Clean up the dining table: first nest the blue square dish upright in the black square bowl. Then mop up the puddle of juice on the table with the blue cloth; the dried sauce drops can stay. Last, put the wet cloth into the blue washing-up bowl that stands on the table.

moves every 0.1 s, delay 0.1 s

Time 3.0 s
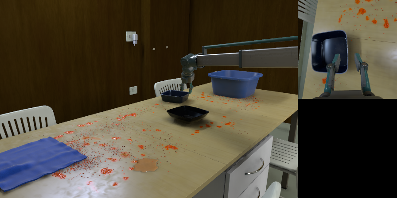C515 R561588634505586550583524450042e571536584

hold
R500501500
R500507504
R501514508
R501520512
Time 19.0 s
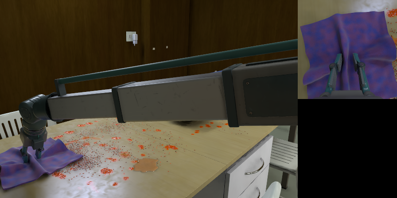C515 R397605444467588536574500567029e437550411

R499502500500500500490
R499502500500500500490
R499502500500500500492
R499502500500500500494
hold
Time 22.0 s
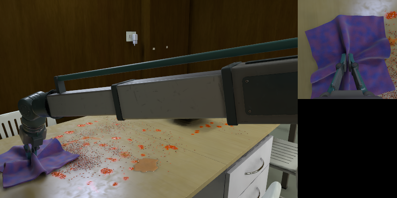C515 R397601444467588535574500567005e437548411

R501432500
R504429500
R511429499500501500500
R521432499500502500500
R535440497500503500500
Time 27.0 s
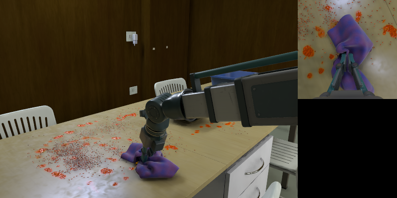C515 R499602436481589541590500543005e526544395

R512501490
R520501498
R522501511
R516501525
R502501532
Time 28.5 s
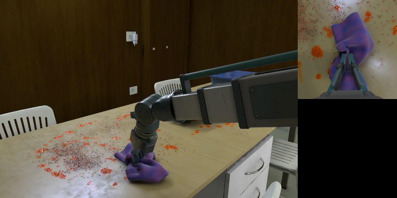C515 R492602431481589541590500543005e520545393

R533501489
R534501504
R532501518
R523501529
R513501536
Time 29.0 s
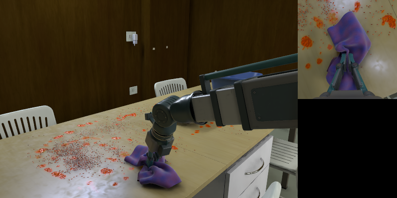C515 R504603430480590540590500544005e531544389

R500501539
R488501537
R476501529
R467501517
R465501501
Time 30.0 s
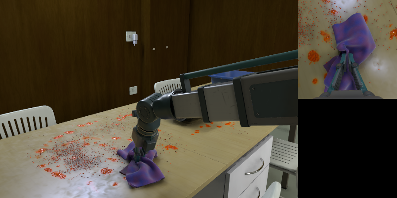C515 R492603436481589540590500543005e520545397

R524501487
R524501506
R517501516
R510501515
hold
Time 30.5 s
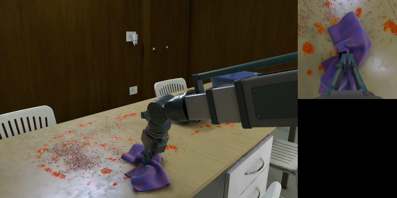C515 R500603434480590540590500544005e528544393

hold
hold
hold
hold
hold
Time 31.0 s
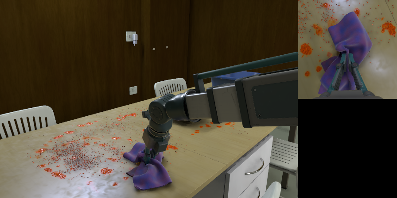C515 R501603435480590540590500544005e528544395

hold
hold
hold
hold
hold
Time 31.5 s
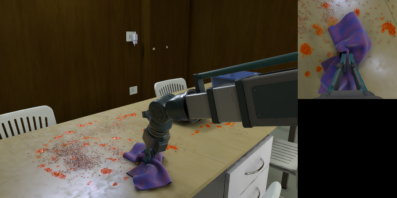C515 R501603435480590540590500544005e528544395

hold
hold
hold
hold
hold
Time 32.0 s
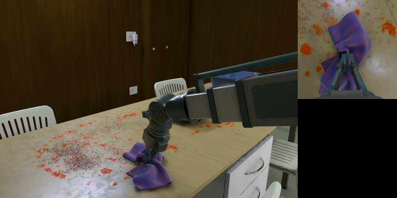C515 R501603435480590540590500544005e528544395

hold
hold
hold
hold
hold
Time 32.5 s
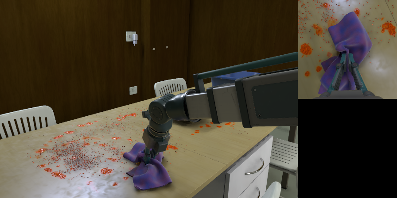C515 R501603435480590540590500544005e528544395

hold
hold
hold
hold
hold
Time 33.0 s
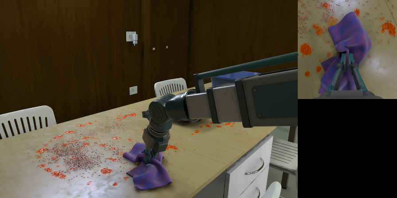C515 R501603435480590540590500544005e528544395

hold
hold
hold
hold
hold
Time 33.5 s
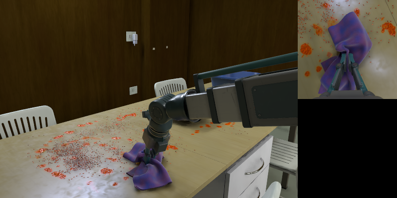C515 R501603435480590540590500544005e528544395

hold
R500489501
R500477502
R500458502
R500444501
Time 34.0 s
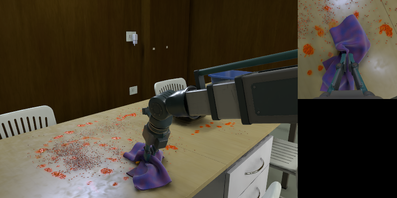C515 R501598435481590540590500544005e528542395

R499433500
R499429500
R498428500
R497428501
R492428503
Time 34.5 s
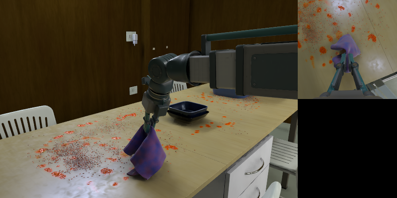C515 R501571435481590540590500544005e529521394

R485429506501499500500
R475432509501498500500
R466437512501497500500
R456445516500497500500
R449452519500496500500
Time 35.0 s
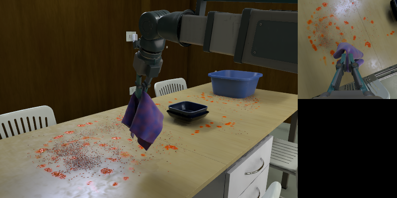C515 R493544438480589540589500546005e523498397

R442461522501496501500
R438469523501495501500
R435475524501495501500
R434479525501495501500
R433482524501495501500
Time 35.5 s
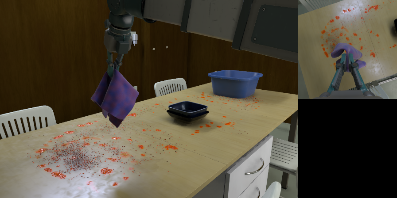C515 R469529447477589539586500551005e502484407

R433482524501495501500
R434483524501495500500
R438483522501495500500
R449486518501495500500
R462490514
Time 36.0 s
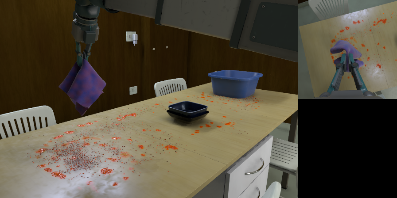C515 R442522456474589539583499556005e478478418

R478494508
R489497504500499501500
hold
hold
hold
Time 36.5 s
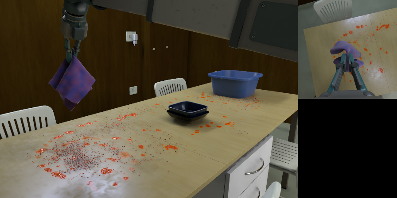C515 R434520459473588538581500558005e469475422

hold
hold
hold
hold
hold
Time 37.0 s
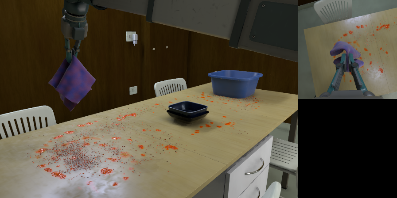C515 R434520459473588538581500558005e469475422

hold
hold
hold
hold
hold
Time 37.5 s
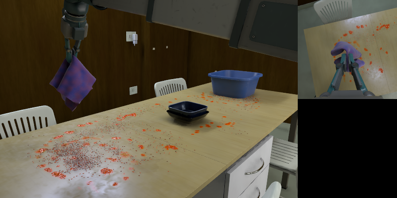C515 R434520459473588538581500558005e469475422

hold
hold
hold
hold
hold
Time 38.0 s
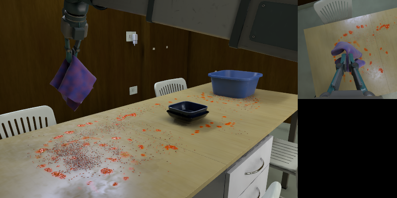C515 R434520459473588538581500558005e469475422

hold
hold
hold
hold
hold
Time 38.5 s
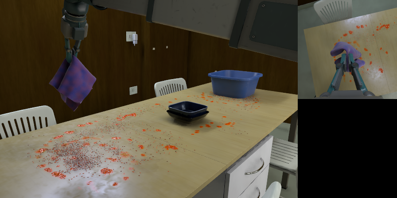C515 R434520459473588538581500558005e469475422

hold
hold
hold
hold
hold
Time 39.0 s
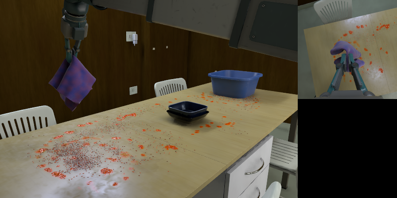C515 R434520459473588538581500558005e469475422

hold
hold
hold
hold
hold
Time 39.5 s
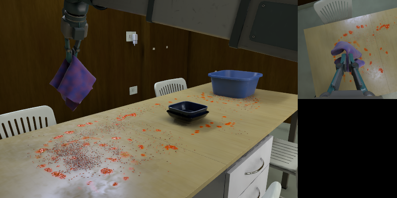C515 R434520459473588538581500558005e469475422

hold
hold
hold
hold
hold
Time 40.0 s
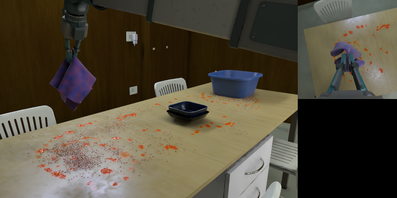C515 R434520459473588538581500558005e469475422

hold
B500498500
B500495500
B500492500
B500488500
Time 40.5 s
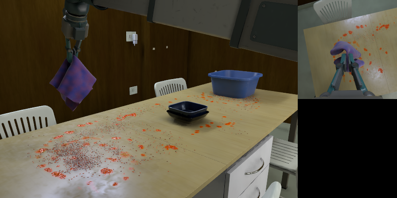C515 R435520460473588538581500558005e470475423

B500484500
B500480500
B500477500
B501473500
B501470500
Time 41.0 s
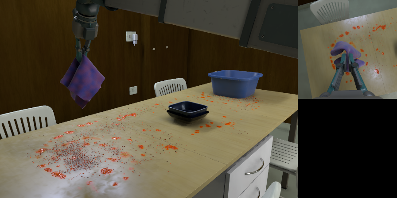C515 R442520467473588538581500558005e476475429

B500466500
B500463501
B500460501
B501457500
B501453500
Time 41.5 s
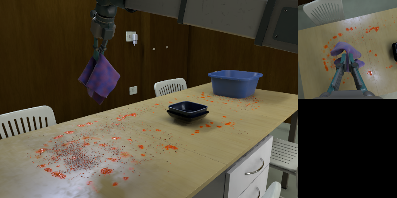C515 R455520481473588538581500558005e488475442

B500450500
B500448500
B501445500
B501442501
B500440501
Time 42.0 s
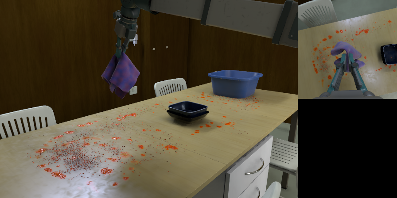C515 R473520501473588538581500559005e506475461

B500438500
B501435500
B501433500
B501431501
R501499499 B501430501
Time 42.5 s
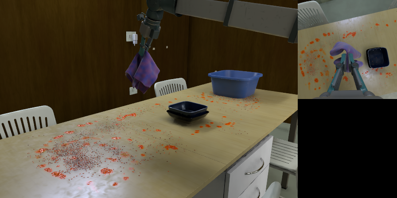C515 R497521525473588538581500559005e529475486

B500428500
B500426500
B501425500
B501424501
B500423501
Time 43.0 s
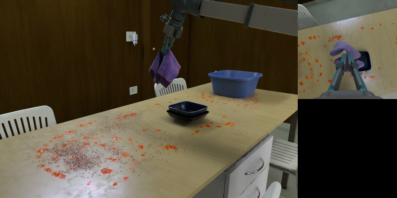C515 R523520553473588538581500559005e555475513

B500422501
B501422500
B501422500
B500421500
B500421500
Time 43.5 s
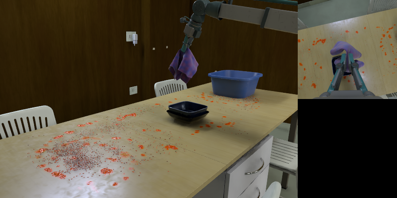C515 R551521583473588538581500559005e583475543

B501421501
B501422501
B500422501
B500422500
B500423500
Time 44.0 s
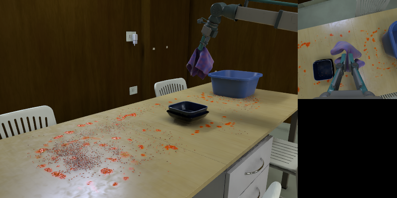C515 R579520612472588538581500559005e611475573

B500425500
B500426500
B500427501
B501428501
B501430500
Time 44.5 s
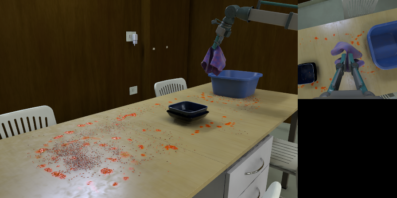C515 R606520641472588538581500559005e638475602

B500432500
B499434500
B500436501
B501439501
B500441500
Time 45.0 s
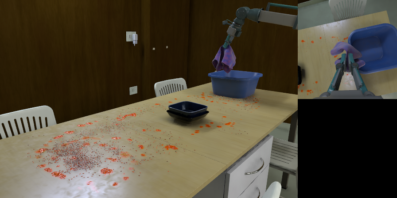C515 R630520667472588538580500559005e663475627

B499443500
B500446500
B501449500
B500452500
B499455501
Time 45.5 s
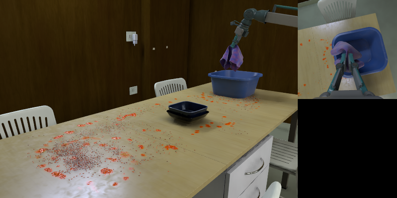C515 R649521688472588538580500559005e683475649

B500458501
B501461500
B500464500
B499468500
B500471500
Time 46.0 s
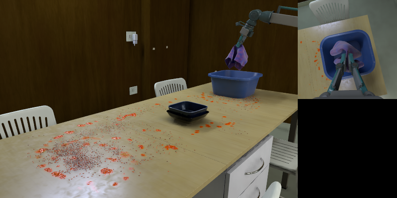C515 R664521703472588538580500559005e697475665

B500475500
B500478500
B500482500
B500486500
B500490500
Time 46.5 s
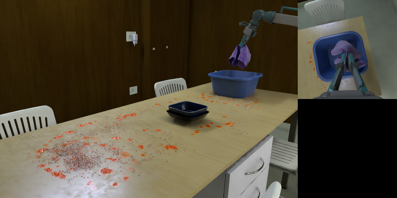C515 R672520711472588538580500559005e706475674

B500493500
hold
hold
hold
hold
